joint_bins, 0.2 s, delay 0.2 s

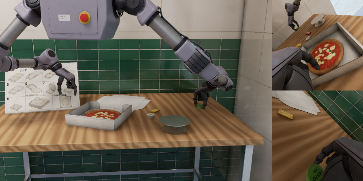R joints -3 48 57 -85 57 94, 402 -509 59, 0 0 -100, 77 64 0, 21, tips 14 22 124, 23 71 126, 5 45 63, -12 42 56, -28 39 52. L joints -29 41 119 -110 70 108, 224 210 133, 0 0 -100, -14 99 0, 49, tips 14 -3 124, 24 -90 126, 5 -43 74, -11 -40 66, -27 -38 59. Torso joints 567. Base. Camera -1076 -505 506, 94 24 -24, 24 -97 0

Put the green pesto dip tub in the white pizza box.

102 135 163 128 113 144 14 128 128 128 128 128 128 128 128 128 128 128 128 128 128 128 128 127 128 128 129 128 128 128 128 128 128 128 128 128 128 128 128 128 128 128 128 128 128 128 128 128
